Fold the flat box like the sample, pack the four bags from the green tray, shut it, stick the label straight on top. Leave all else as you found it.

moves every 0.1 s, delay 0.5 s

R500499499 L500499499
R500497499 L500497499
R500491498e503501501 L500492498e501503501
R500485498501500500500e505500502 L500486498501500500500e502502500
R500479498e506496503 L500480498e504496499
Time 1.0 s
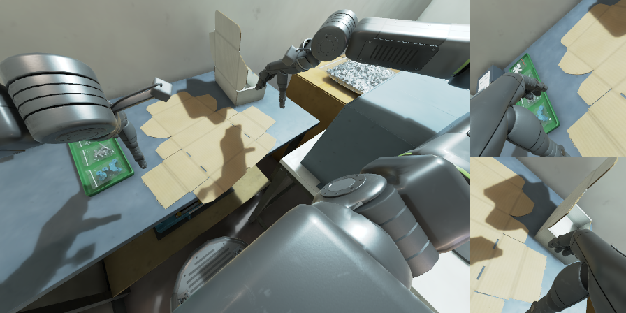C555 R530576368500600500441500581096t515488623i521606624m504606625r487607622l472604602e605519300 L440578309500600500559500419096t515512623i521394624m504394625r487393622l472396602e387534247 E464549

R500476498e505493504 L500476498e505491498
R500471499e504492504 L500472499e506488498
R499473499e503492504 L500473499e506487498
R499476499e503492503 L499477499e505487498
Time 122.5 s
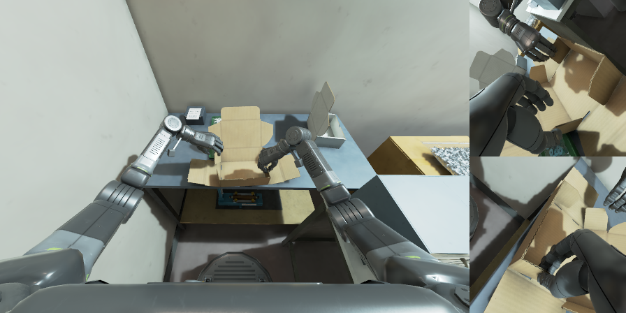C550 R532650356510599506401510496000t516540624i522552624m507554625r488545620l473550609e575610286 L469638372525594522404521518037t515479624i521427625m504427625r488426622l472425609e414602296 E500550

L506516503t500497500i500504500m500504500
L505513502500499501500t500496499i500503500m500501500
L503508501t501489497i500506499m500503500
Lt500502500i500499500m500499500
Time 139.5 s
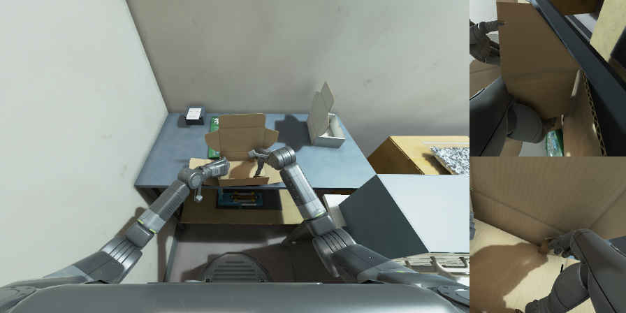C550 R520650363476597500501501600090t517497624i521602626m504602626r487603622l472602604e564624270 L476658368497560580400500496000t516456621i521443625m504444624r487445622l473444609e414624265 E500550

R543486500501495494500t500503500i500496500r500496500l500498501
R529492499500497496500t500503500m500495500r500496500l500498501
Ri500497500r500496500l500497501
R500499500t500505500i500499500m500499500
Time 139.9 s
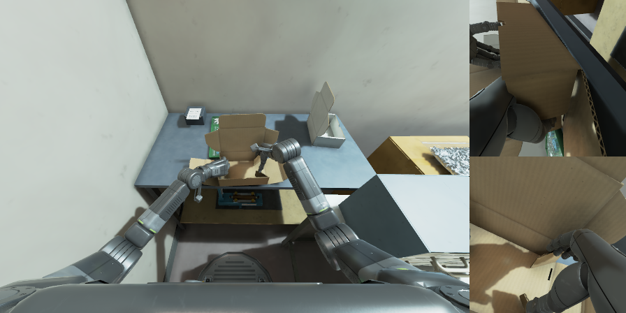C550 R526640364481598499498500600083t515500625i521597626m504597626r487598622l472597606e568621274 L477658368497560580400500496000t517456621i521443625m504444624r487444623l473444609e414624265 E500550

Rt500500499
Rt500502500m500499500
Rt500498500i500499500m500499500
Re494503499
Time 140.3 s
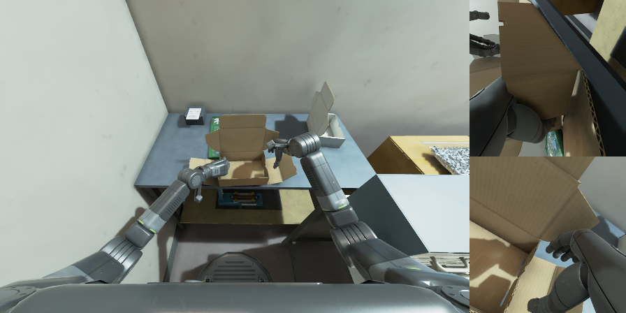C550 R538636364486599499494500600075t515502625i521593626m504592625r487593622l472594607e576619274 L476658368497560580400500496000t516455621i521443625m504444624r488444623l473444609e414624265 E500550

Re481508497
Re469512495 Lt502480490m501504498
Re464512495
Re462510496
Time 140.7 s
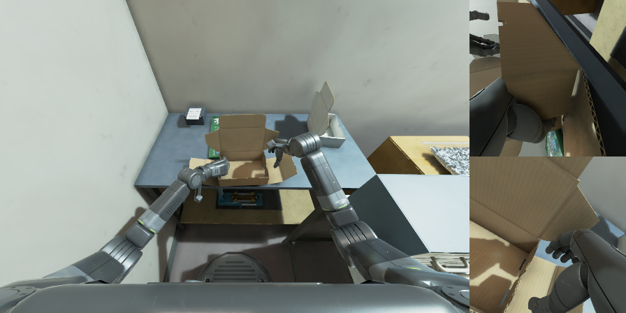C550 R538636364486599499494500600073t515504624i521592626m504591625r487592622l472593608e576619274 L476658368497560580400500496000t517456621i521443625m504444624r488444623l473444609e414624265 E500550

Re462508497
Re464505498
R500500500
hold
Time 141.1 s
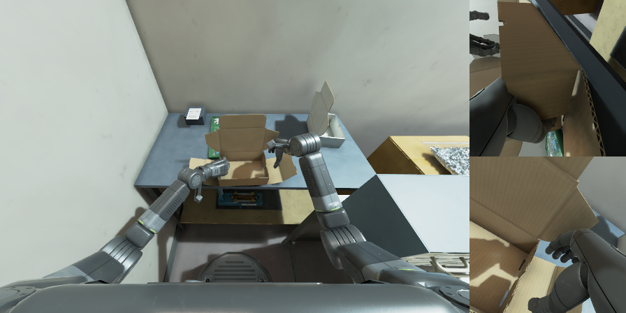C550 R538636364486599499494500600073t515503624i521591626m504591625r487592622l472593608e565623273 L476658368497560580400500496000t516455621i521443625m505444624r488444623l473444609e414624265 E500550

hold
Lr499500501
hold
Ri500501500l500498501
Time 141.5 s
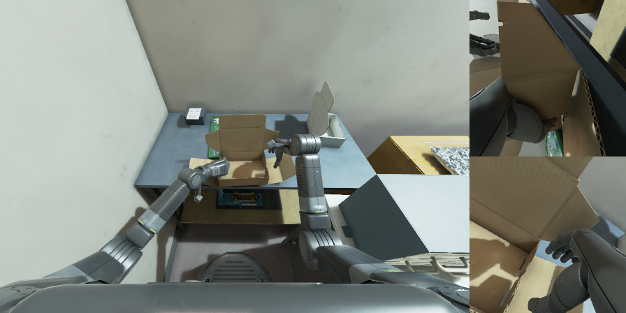C550 R538636364486599499494500600073t515503624i521591626m504591625r487592622l472593608e554625272 L476658368497560580400500496000t516455621i521443625m505444624r488444623l473444609e414624265 E500550

R511498499503499499500t500501500r500498500e514501495 Lt502481490m500502499r501503498l500499501
R529497497507498497500t500506500i500499500m500499500r500496500l500497501e540501488 Lt502482491i499515494m500501500l500501500
R542498495509497496500t500503500m500497500r500498500e551500482 Lt502481490m500503499r500500499
R545498494509497496500t500503500i500497500m500496500r500497500l500498501e542500479 Lr500501500
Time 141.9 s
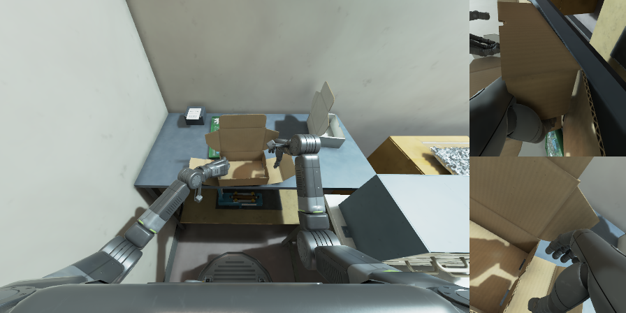C550 R538637364486599499494500600073t515503624i521591626m504591625r487592622l472593608e553625272 L476658368497560580400500496000t516455621i521443625m505444624r487444623l473444609e414624265 E500550

R544502495510497497500t500502500i500497500m500496500r500497500l500498500 Li500516493m500504498r500503499
R542510495512498498500i500497500m500497500r500497500
R535518495513499500500t500502500i500497500m500497500r500498500l500498500 Lr500501499
R529525496513499502500i500497500
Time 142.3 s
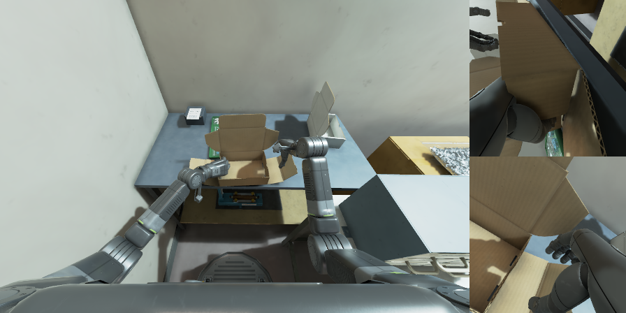C550 R548636363490599507491492599069t515507624i521591626m504590625r487589622l473590609e566625268 L477658368497560580400500496000t516455621i520443625m505443624r487444623l473444609e414624265 E500550

R518531497514500504500t500504500i500499500
R507535499515501505500t500508500i500498500m500498500
R500527500512501504500t500499500m500500499
R499513500t500497500m500501500
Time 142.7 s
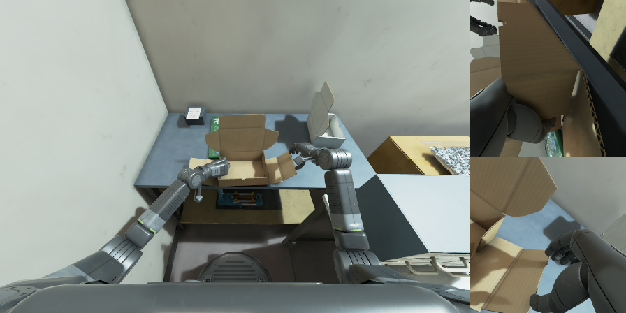C550 R565640362492597523488477596063t515508624i521588626m504585626r487586622l473588609e576626255 L476658368497560580400500496000t516455621i520443625m505443624r487445623l472444609e414624265 E500550

Rm500501500
hold
hold
hold
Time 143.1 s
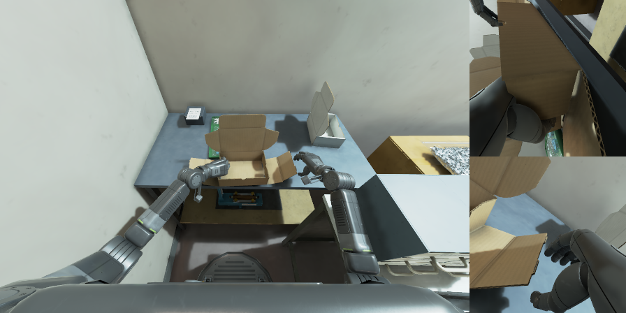C550 R570652362486590541490458590056t515513624i521585626m504583625r487585622l473587609e576628244 L476658369497560580400500496000t516455621i520443625m505443624r487444622l472444609e414624265 E500550

hold
R499499501
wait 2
Lt503480490i500517493m500505498r500500501l500499500
Re489504501
Re477507503
Re471507505 Lt502483492i501515494m500502500r501504498l500501500
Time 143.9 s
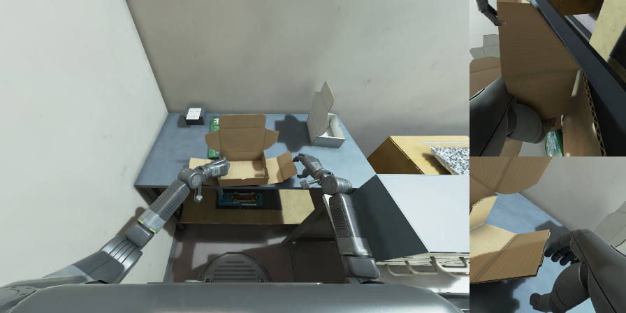C550 R570653362486590542490457590060t515509624i521585626m504585625r487585622l473587609e576628244 L476658368497560580400500496000t516455621i520443625m505443624r487444622l472444609e414624265 E500550

Re470506506
Re474505506 Lt503482491i501516493m500504498r500500499
hold
Lt503481491r500502500
hold
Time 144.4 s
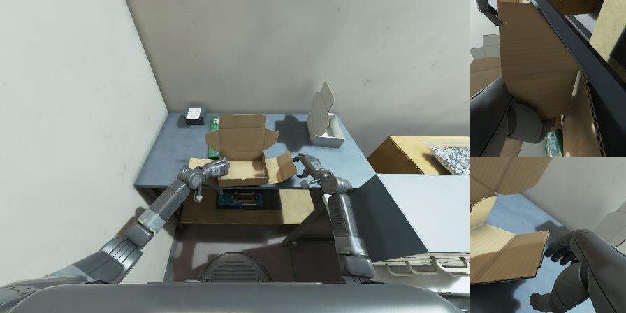C550 R570653362486590542490457590060t515509624i521585626m504585625r487585622l473587609e569630245 L476658369497560580400500496000t516455621i519443625m504443624r487444623l472443609e414624265 E500550

hold
R487503500502500507500e504500493 Lt502480490i498516493m500504498r500499500
R475506499504500515500e511499487
R470507497506500516500e515498484
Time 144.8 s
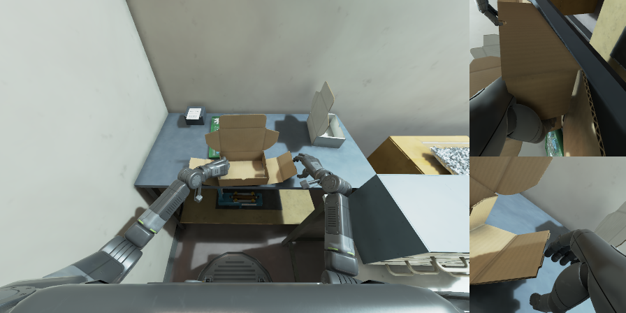C550 R570653362486590542490457590060t515509624i521585626m504585625r487585622l473587609e563631246 L476658369497560580400500496000t517456621i522443625m504444624r487444622l472444609e414624265 E500550

R470505497506499514500e515498486 Lt502481491m500503499r501505498l500499500
R473501497505499510500e508499490
R477496498504498506500e502500495 Lr500502499l500501500
R481490500503495503500e502499499 Lr499500500
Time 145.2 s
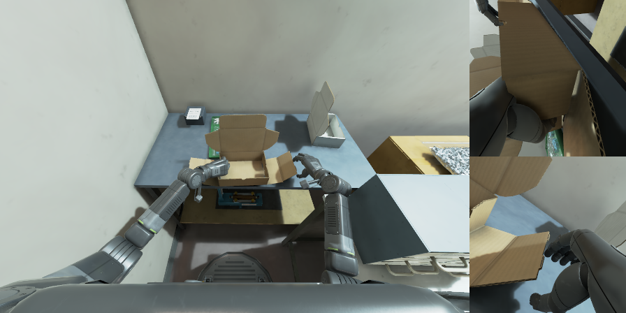C550 R568653362483589543492455589060t515509624i521585626m504585625r487585622l473587609e563631246 L476658369497560580400500496000t517456621i522443625m504444624r487445623l472444609e414624265 E500550

R485488501502493500500e507498503
R487486502502491498500e512497506
R486487502503489497500t500499500m500501500l500501500
R485488503503487496500i501501499 Lt502481490m501504498r501501500
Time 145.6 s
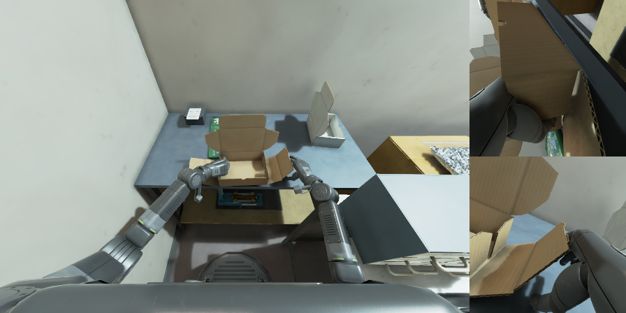C550 R554655361465579550501447585060t515509624i521585626m504585625r487585622l473587609e568631240 L476658369497560580400500496000t517456621i521443625m504444624r487445623l473443609e414624265 E500550

R484490503503486496500r500501500
R484491504503485496500
R484492504504484496500t500499500i501501500 Lr500499500l500501500
R484492505504482495500i501501500
